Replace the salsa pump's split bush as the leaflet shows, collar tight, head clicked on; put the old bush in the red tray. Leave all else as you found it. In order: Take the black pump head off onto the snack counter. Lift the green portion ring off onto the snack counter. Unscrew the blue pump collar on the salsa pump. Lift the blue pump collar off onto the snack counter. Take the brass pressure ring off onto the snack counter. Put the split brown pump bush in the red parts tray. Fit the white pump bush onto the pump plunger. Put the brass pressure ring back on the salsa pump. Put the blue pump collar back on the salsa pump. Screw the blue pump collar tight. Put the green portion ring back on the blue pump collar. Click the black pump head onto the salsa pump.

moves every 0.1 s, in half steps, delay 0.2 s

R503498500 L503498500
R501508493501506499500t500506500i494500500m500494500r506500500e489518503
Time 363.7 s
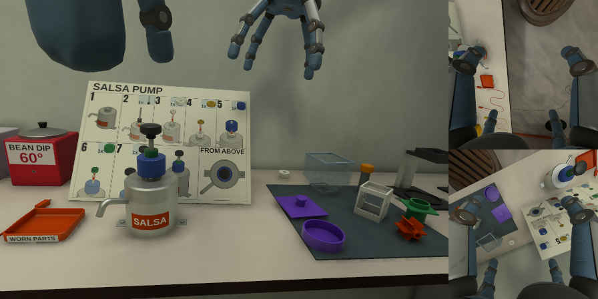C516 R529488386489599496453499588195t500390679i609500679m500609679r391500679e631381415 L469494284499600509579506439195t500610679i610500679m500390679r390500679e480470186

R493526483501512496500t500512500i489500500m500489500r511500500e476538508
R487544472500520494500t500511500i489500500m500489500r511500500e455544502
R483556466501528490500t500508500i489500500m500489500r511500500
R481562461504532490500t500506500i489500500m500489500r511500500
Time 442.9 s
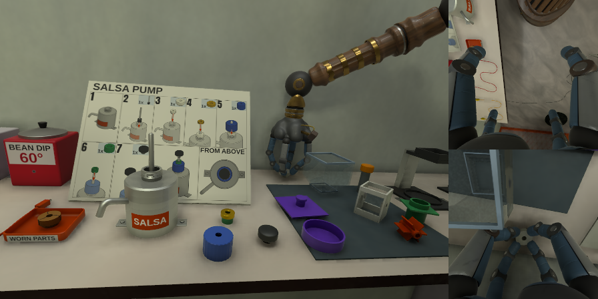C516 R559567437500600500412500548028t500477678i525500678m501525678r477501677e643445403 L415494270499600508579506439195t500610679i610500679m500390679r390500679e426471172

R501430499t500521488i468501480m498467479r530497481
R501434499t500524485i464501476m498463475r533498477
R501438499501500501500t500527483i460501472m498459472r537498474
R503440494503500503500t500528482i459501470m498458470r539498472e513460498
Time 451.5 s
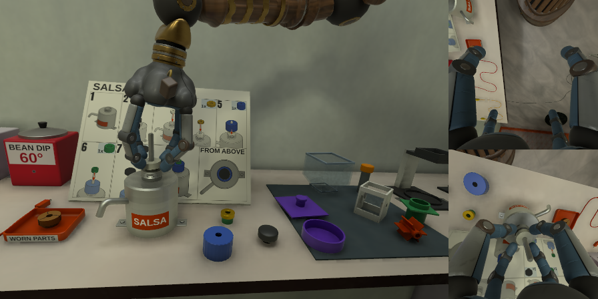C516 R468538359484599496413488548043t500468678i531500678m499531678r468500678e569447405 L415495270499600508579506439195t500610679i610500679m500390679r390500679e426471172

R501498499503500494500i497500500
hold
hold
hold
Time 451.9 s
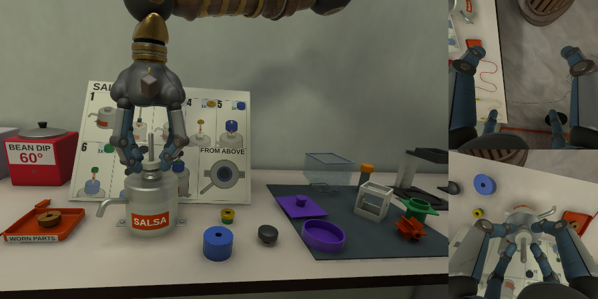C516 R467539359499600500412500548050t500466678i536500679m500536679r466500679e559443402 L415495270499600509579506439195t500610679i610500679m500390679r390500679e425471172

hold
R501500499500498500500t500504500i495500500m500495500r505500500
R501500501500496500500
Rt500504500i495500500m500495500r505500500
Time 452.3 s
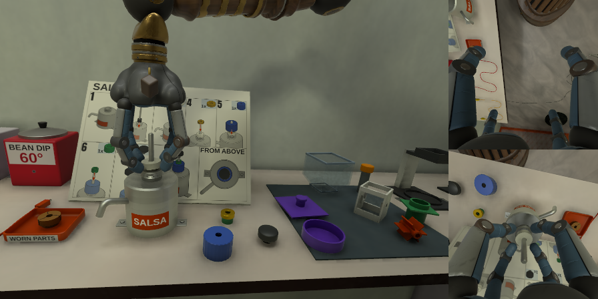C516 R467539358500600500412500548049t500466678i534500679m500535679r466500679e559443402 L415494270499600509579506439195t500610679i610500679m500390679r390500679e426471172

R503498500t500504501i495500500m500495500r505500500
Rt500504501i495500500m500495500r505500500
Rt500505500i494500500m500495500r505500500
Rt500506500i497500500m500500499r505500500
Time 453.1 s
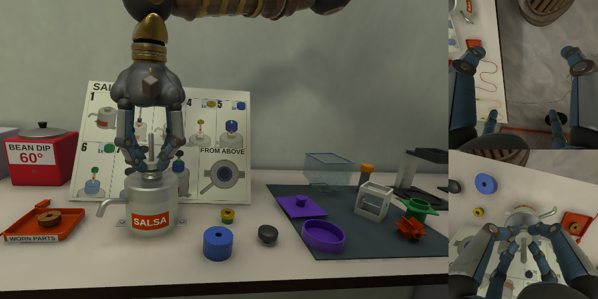C516 R467539359500600500411500546033t500475679i527500679m500529679r473500679e559443402 L415494270499600509579506439195t500610679i610500679m500390679r390500679e426471172

R503500500m500457470
R501504499t500528481
R501510499i458500469r542500469
R503516500
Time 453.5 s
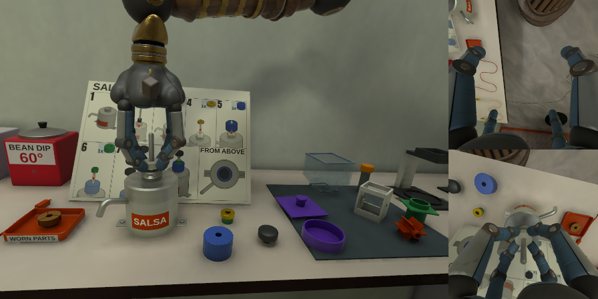C516 R467539359500600500411500546029t500477678i524500678m500526678r476500678e559443401 L415494270499600509579506439195t500610679i610500679m500390679r390500679e426471172

R503520500
R503520500
R504522498
hold
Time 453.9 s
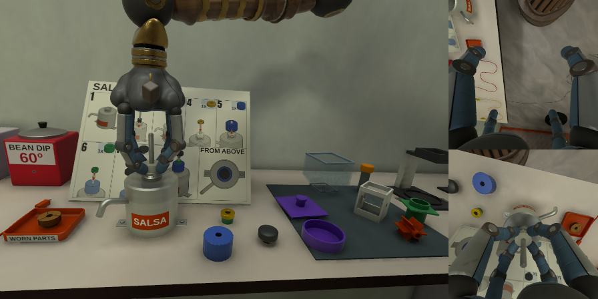C516 R467541359500600500411500546029t500476678i524499678m500525677r475499678e559445401 L415494270499600509579506439195t500610679i610500679m500390679r390500679e426471172

hold
R504508498500498500500t500515492i477500488m500477488r523500487
R504500498500496500500t500501500i499500500m500499500r501500500
R504498498t500499500i501500500m500501500r499500500
Rt500499500m500501500
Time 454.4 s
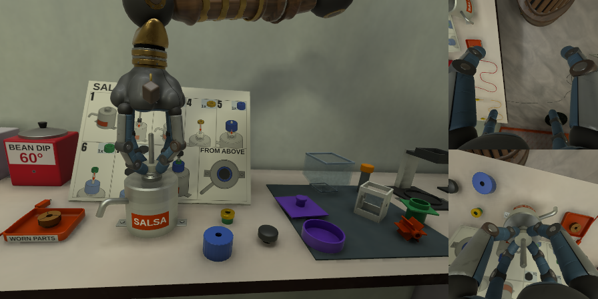C516 R467541359499600500411499546029t500476678i524499678m500525677r475499678e559445401 L415495270499600509579506439195t500610679i610500679m500390679r390500679e425471172

Rt500499499i501500499m500501499r499501499
R504498498t500498499i502500499m500502499r498500499
R503484500t500493500i507500500m501507500r493501500
R503464500500502500500i507500501m501508501r493501500e497478503
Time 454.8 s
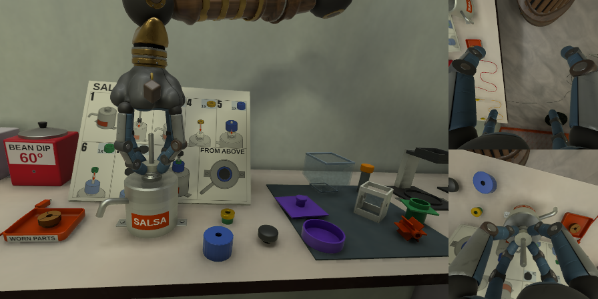C516 R467541359499600500411500545034t500473678i527499678m499528678r473499679e559445401 L415494270499600509579506439195t500610679i610500679m500390679r390500679e425471172

R503444500500504500500m501506501r495501500e496466504
R501432499500504500500m500501501r498500500e496462504
R503428497500506500500
R504436498500506500500i500501500r501500500
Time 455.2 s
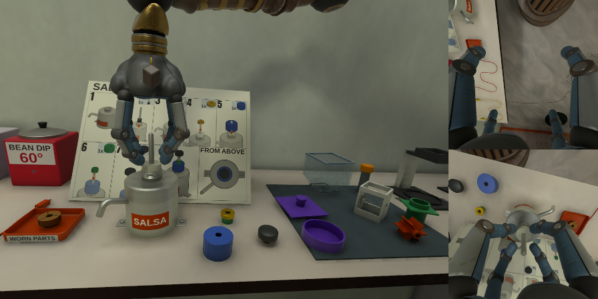C516 R467536359500600500411500546047t500467678i533499678m500534678r467500678e560440402 L415494270499600509579506439195t500610679i610500679m500390679r390500679e426471172

R508452500t500502499i497501499m500498499r502500499
R514472502499502499500t500506498i491500497m500492497r508500497
R530498505499504499500t500501500i498500500m500498500r501500500
R547522507500506500500t500503499i494500498m500493498r506500498e530506511
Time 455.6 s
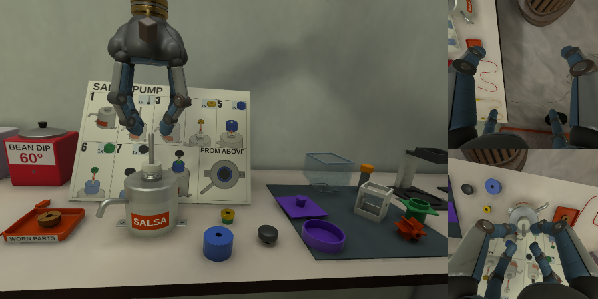C516 R468520359499600500413499549047t500467678i533500678m500534679r466500678e561434404 L415494270499600509579506439195t500610679i610500679m500390679r390500679e426471172

R563544508500506500500t500497502i505500502m500503502r497500502
R571558510500506500500r497500502
R577568510500508500500i505500502
R577570510500508500500e560534511
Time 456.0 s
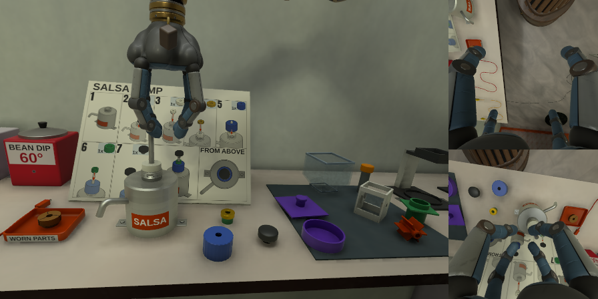C516 R477524360500600500415500552039t500470678i528500677m500529677r471500677e569435407 L415494270499600509579506439195t500610679i610500679m500390679r390500679e426471172

R577570510500508500500m500501500e560532508
R576568512500508500500e560532505
R571570510500508500500
R564570509500508500500
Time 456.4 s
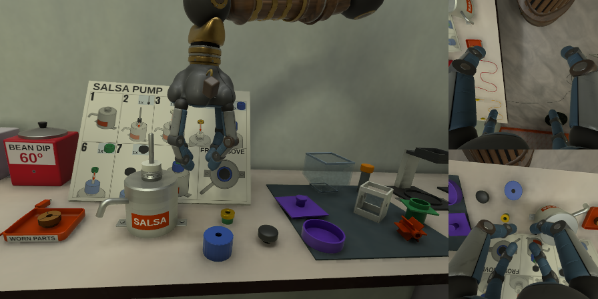C516 R493540363500600500418500557045t500468679i533500679m500532679r468500679e583443409 L415494270499600509579506439195t500610679i610500679m500390679r390500679e426471172

R548564506501508499500
R530558503500506500500e517530493
R513544501500504500500
R504528501
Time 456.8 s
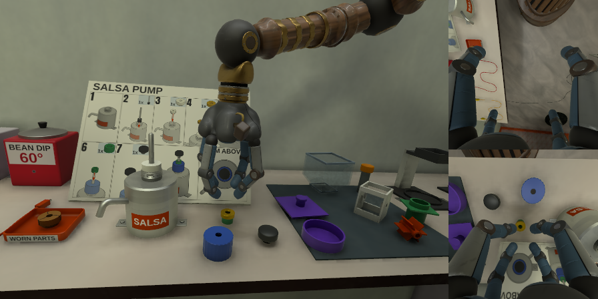C516 R506555364500600500422500562045t500467679i533500679m500533679r467500679e595452409 L415494270499600509579506439195t500610679i610500679m500390679r390500679e426471172

R501514499
hold
R503500500
hold
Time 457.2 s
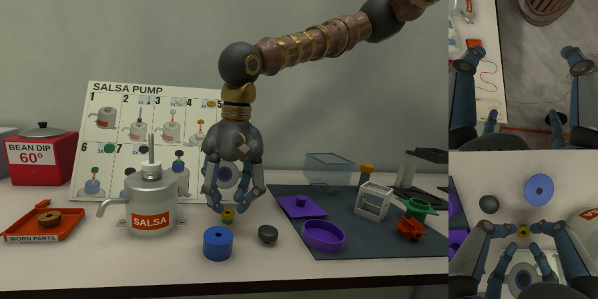C516 R508562365500600500423500564045t500467679i533500679m500533679r467500679e595455408 L415495270499600509579506439195t500610679i610500679m500390679r390500679e426471172

hold
hold
R501514499
R503526497t500504500i497500500m500497500r503500500
R503528497t500506500i495500500m500495500r505500500
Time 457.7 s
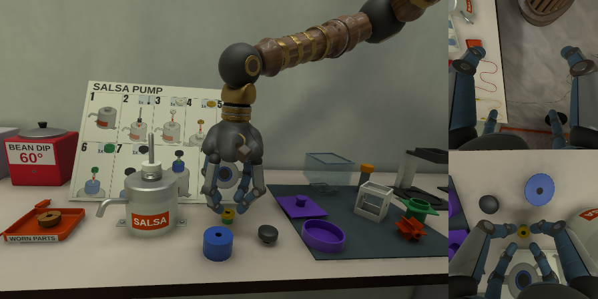C516 R508563365500600500423500564045t500467679i533500679m500533679r467500679e595455408 L415494270499600509579506439195t500610679i610500679m500390679r390500679e426471172

R503520500t500506500i495500500m500495500r505500500
R503510500500498500500t500506500i495500500m500495500r505500500
R503502500500496500500t500506500i495500500m500495500r505500500
Rt500506500i495500500m500495500r505500500
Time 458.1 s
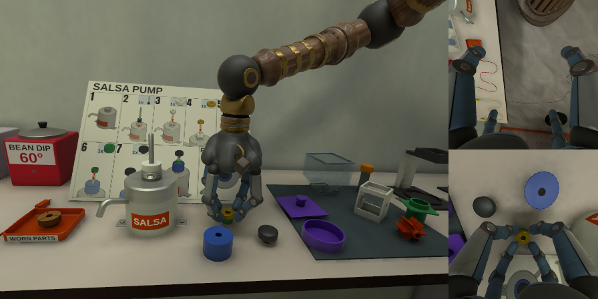C516 R508568364500600500423500564038t500472679i530500679m500530679r470500679e595459407 L415494270499600509579506439195t500610679i610500679m500390679r390500679e426471172

Rt500501500i494500500m500499500r506500500
Rt500500499i494500499r501500499
Rt500507496i494500496m500492496r507500496
Rt500512495i488500493m500485493r514500493
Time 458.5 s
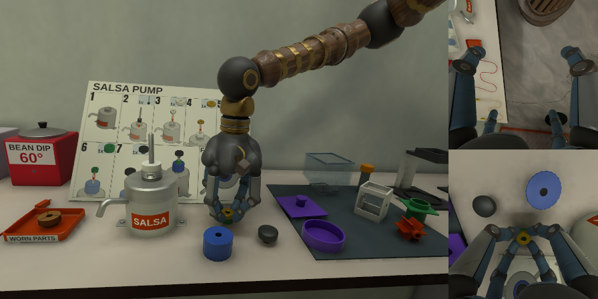C516 R508568365500600500422500562029t500477680i524500680m500526680r475500680e595459407 L415494270499600509579506439195t500610679i610500679m500390679r390500679e426471172

Rt500515493i483500490m500480490r520500490
R501496499500498500500
R501478499500488500500m499480490e493476507
R501460499500476500500t500512494r518499491e492460512
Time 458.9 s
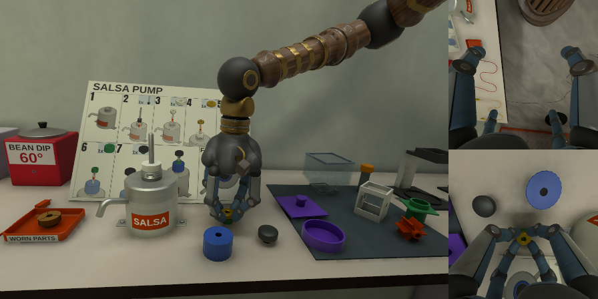C516 R508569365500600500422500562026t500479679i523500678m501525679r477501679e595459407 L415494270499600509579506439195t500610679i610500679m500390679r390500679e426471172

R503446500500468500500i483501491e494452513
R501440499500466500500e494448513
R496438499500464500500e489446512
R491438498500464500500e483446509
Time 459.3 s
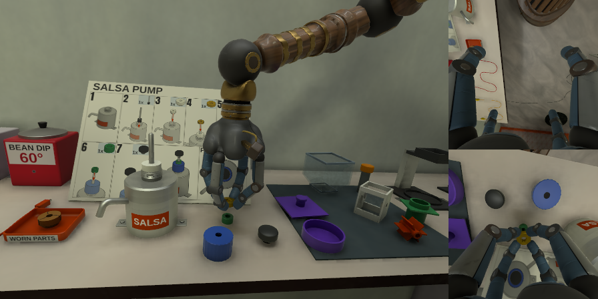C516 R508560365500600500411500546026t500479679i523500678m501525679r477501679e594452409 L415495270499600509579506439195t500610679i610500679m500390679r390500679e426471172

R489440498500464500500e481450507
R484442497500462500500e479450505
R477444496499462499500
R473446494499464499500
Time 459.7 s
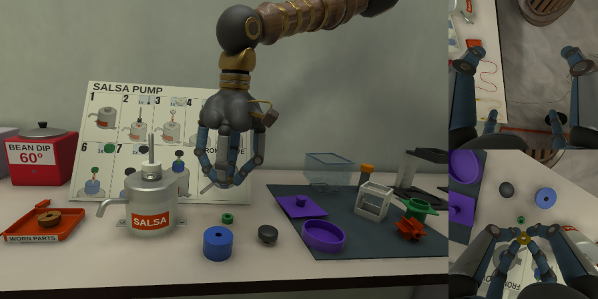C516 R505546364500600500402500520026t500479679i523500678m501525679r477501679e591440411 L415495270499600509579506439195t500610679i610500679m500390679r390500679e426471172

R467450495500464500500
R463454493500464500500i483502491m498481490r518498490
R460456494500464500500e461466495
R457460491500464500500
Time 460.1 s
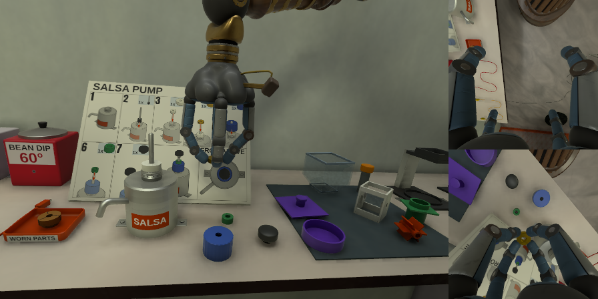C516 R498535363500600500400500491026t500479679i523500678m501525679r477501679e585431411 L415494270499600509579506439195t500610679i610500679m500390679r390500679e426471172

R454464491500464500500
R453466493500464500500
R452466494500464500500
R450468493500464503500e454484485
